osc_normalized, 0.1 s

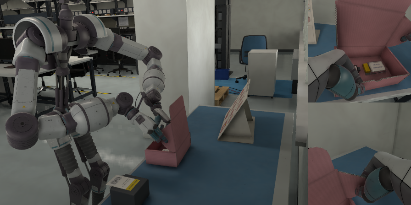R 639 -123 157, 48 39 -79, 65 -76 2, 0, tips 21 51 152, 25 67 155, 9 55 79. L 514 76 62, -7 -63 -77, -99 -6 14, 0, tips 23 -51 152, 25 -67 153, 9 -55 78. Base. Camera 1155 -1194 714, -44 85 -30, 90 44 -6

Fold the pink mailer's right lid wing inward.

[-0.024, 0.026, 0.009, 0.017, 0.006, 0.001, 1.00, -0.017, -0.070, 0.026, -0.001, 0.081, 0.031, 0.000, 0.000, 0.000, 0.000, 0.000, 0.000, 0.000, 0.000, 0.000, 1.00, 0.000, 0.000, 0.000, 0.000, 0.000, 0.000, 0.000, 0.000, 0.000, 0.000, 0.000, 0.000]
